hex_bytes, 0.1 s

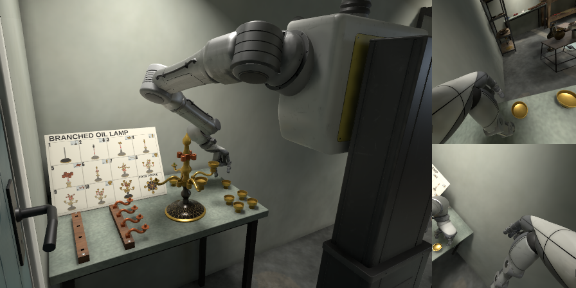R 249 55 1238, 6 100 3, -69 2 72, 104, tips 9 -10 133, 25 112 135, 7 113 135, -11 113 131. L 53 472 1148, 15 97 -17, -70 -1 -71, 39, tips 12 -13 134, 17 -89 135, 7 -47 80, -11 -43 71. Base. Camera 543, 1 28 96, 100 -5 0

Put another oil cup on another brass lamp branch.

80080080080080080000080080080080080080080080080080080080083580087C800800800AA78027F4800800800800800800800800800800800800800
